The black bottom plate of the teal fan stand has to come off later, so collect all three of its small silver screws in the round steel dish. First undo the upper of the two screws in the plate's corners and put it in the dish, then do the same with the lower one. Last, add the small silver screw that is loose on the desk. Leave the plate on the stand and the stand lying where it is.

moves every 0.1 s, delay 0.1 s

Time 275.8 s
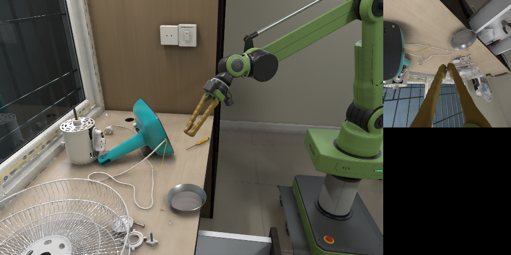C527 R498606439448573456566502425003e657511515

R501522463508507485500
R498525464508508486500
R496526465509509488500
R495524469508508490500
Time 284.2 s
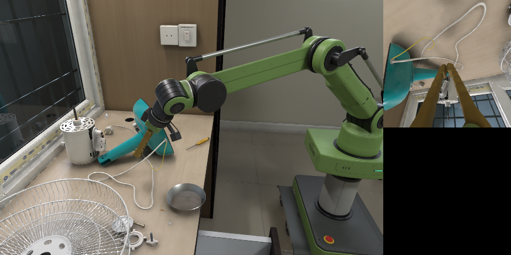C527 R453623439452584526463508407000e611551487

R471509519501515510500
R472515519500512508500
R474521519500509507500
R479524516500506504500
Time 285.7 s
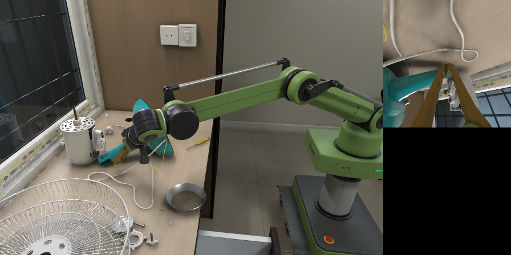C527 R432639453447574541439500421000e596576485

R495510505
R493512508
R494509508
R496505508
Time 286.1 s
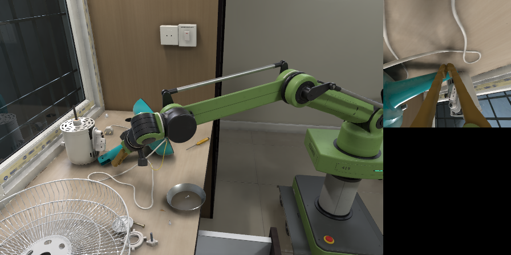C527 R430643455447574541439500421000e594579486

R498502508
R499499509
R499499508
R498499508
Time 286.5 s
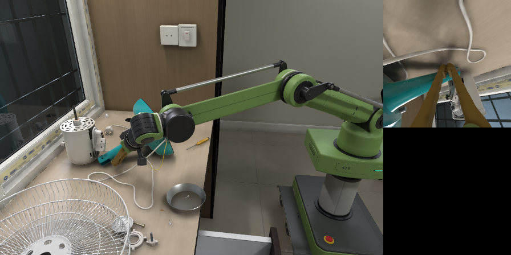C527 R429644458447574541439500421000e594579487

R498499508
R499499508
R500499507
R499499505
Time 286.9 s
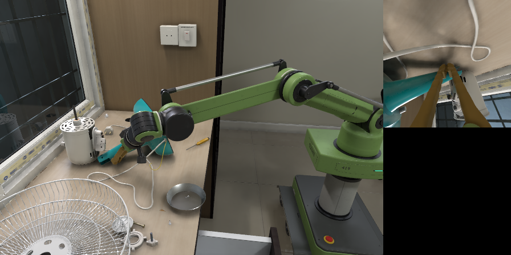C527 R428644461447574541439500421000e593578489

hold
hold
R501499501
hold
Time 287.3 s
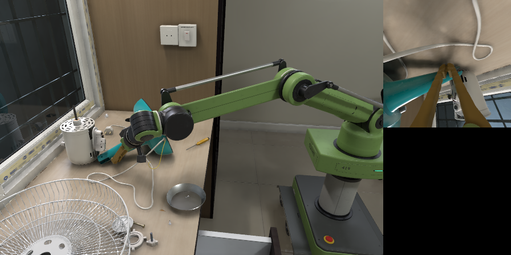C527 R428644462447574541439500421000e593578489

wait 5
R500499502
R500499503
R499500504
R499500505
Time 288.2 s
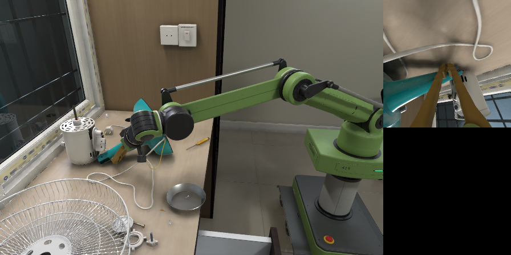C527 R428644462447574541439500421000e593578489

R499500506
R501499501
hold
R500499499
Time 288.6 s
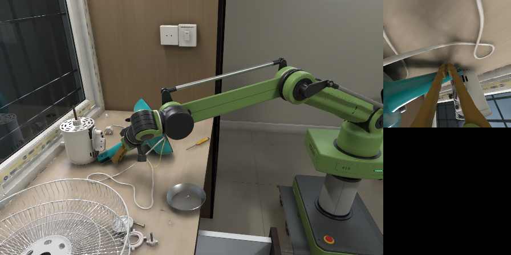C527 R428644463447574541439500421000e593577489

hold
hold
hold
hold
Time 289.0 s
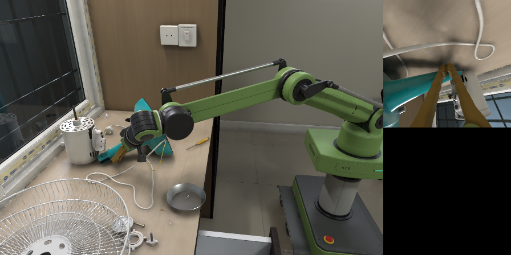C527 R428644462447574541439500421000e593578489

hold
hold
hold
hold
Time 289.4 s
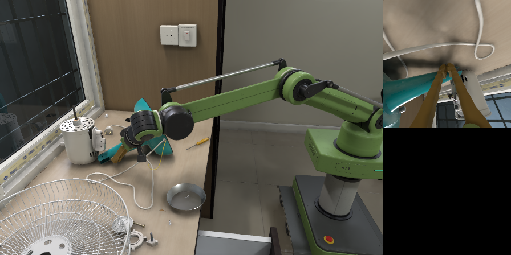C527 R428644462447574541439500421000e593578489

hold
hold
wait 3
R504495495
R509489489
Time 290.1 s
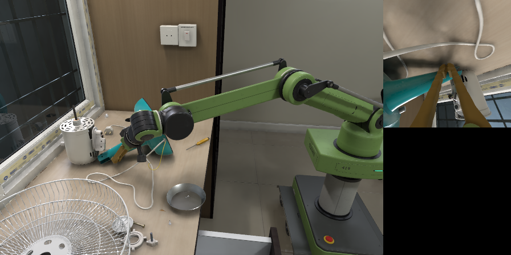C527 R428644462447574541439500421000e593578489

R514482483
R517477482
R523469480
R527462478
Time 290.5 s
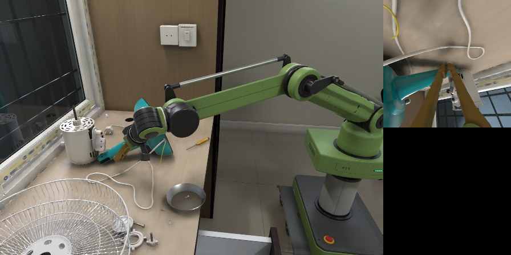C527 R433638456447574541439500421000e597572487

R529459476
R530459476500500500532
R532460479498501499500
R534462483495502498500
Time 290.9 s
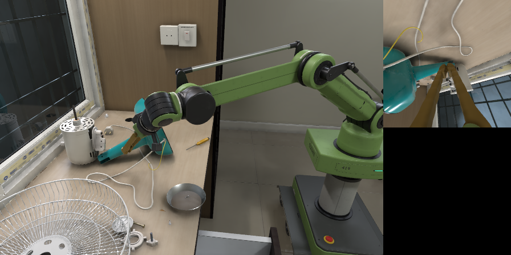C527 R445621445447574541439500421000e606560484

R536471492489503497500
R535481502485505496500
R531490511482506496500
R528497513482505495500
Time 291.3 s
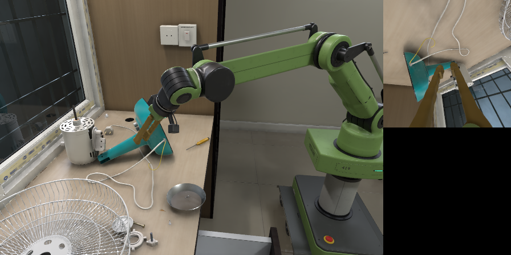C527 R460609441451581532435491424023e617544488

R527498515482505495500
R526499514482506495500
R524499515481506496500
R523500515481506496500
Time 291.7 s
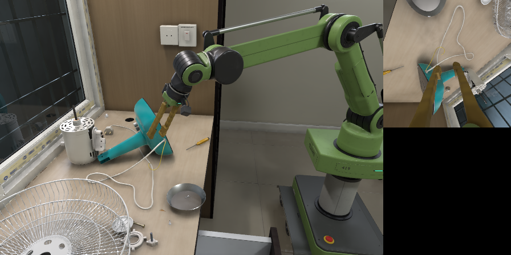C527 R471608446458590514428476434032e627531498

R522501515482506496500
R521502515482506496500
R520502515482507497500
R519502515482507497500
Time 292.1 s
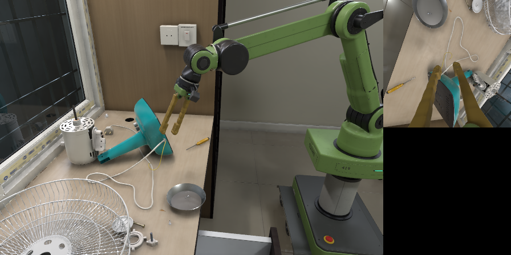C527 R481609452462592493422464449032e637523508

R518502514482506497500
R517503516482506497500
R517504516482507497500
R515505515482507497500
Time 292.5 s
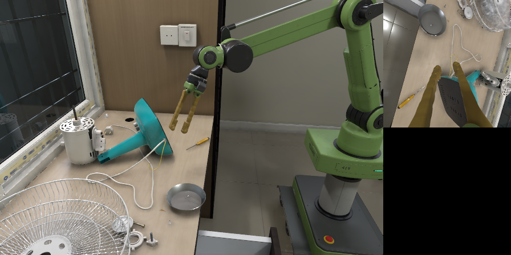C527 R489611458463589472416456468032e645517515

R514506515482507498500
R513506516483507498500
R513506516483507498500
R512507516483507498500
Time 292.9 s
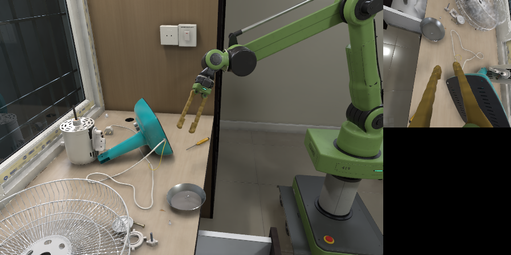C527 R495613464462580454413452489032e650513521

R511508516482507498500
R511508516482507498500
R509509517483508498500
R508510517483508498500
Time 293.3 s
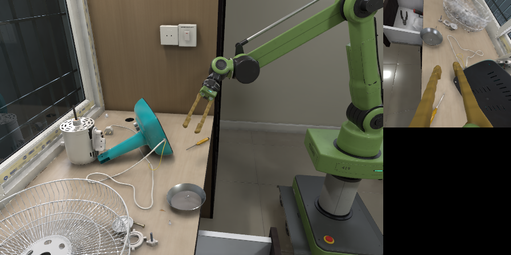C527 R500617470458567439412454511032e652512526

R506511517483507499500
R506511517483507499500
R507511518483508499500
R506512517483507499500
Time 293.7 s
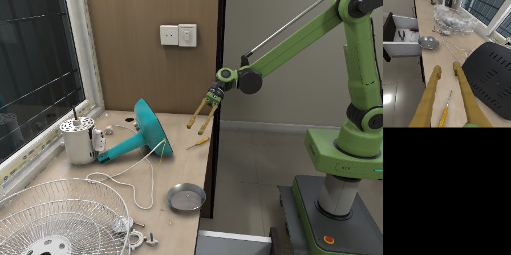C527 R503621477451551429414461532032e650513529

R504513518483507499500
R503514518483507499500
R502514518482508499500
R501516518482507499500
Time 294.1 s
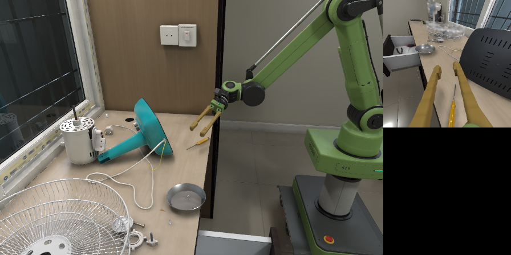C527 R505627484443533425418472550032e643517533

R501516518483507499500
R500516519483507499500
R500515517484507500500
R500514517485507500500
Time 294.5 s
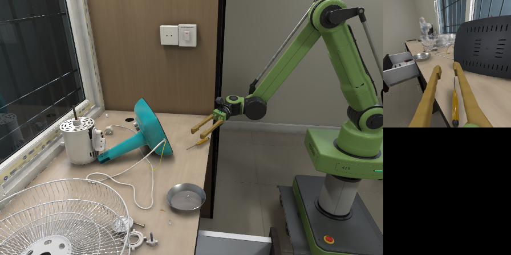C527 R506633491435513425424488564032e631524537

R501510512489505499500
R500507509493503499500
R500503504496501500500
R500501502
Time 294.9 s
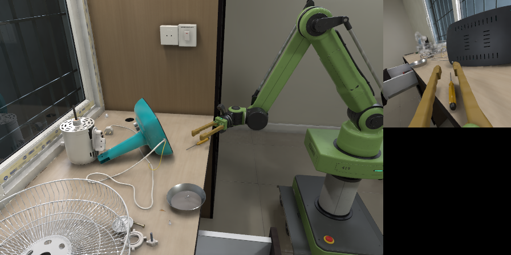C527 R506638496429501429429499571032e622531539

hold
hold
R500500501
hold
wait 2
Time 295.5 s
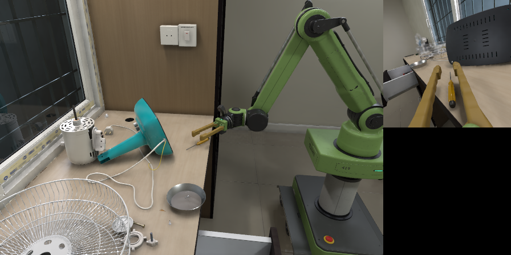C527 R506639496429500429429500571032e621532539

hold
R500506501500501500500
R500512502
R500515502500501500500
R500512502
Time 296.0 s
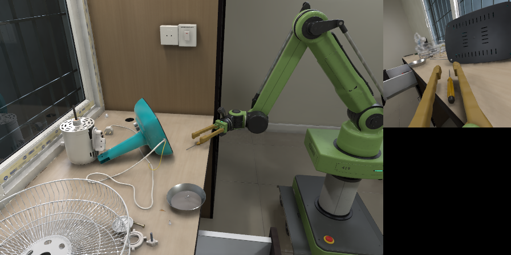C527 R506642497428500430430500572032e619533539

R500510500
R500507500
R500504501
hold
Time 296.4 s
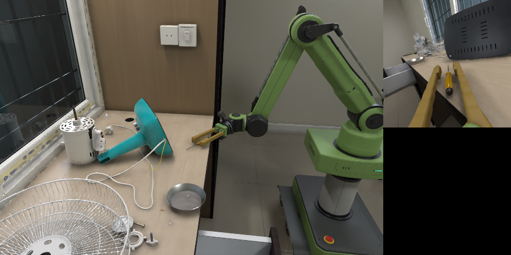C527 R506646497428500431431500572032e616536540

hold
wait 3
R500500501
R500501501
hold
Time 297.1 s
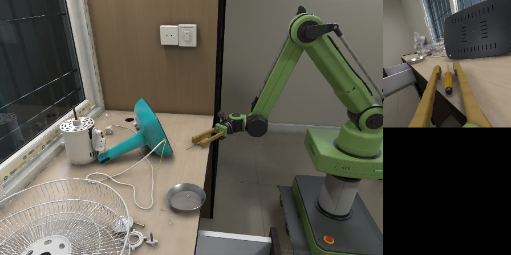C527 R506646497428500430430500572032e615537540

hold
R501500500
R501501500
R500501501
hold
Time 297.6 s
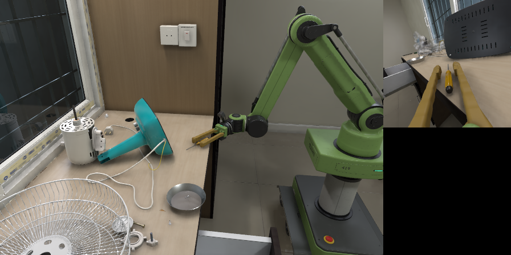C527 R506647497428500430430500572032e615537540

R500500501
hold
R500501501
hold
R500501501
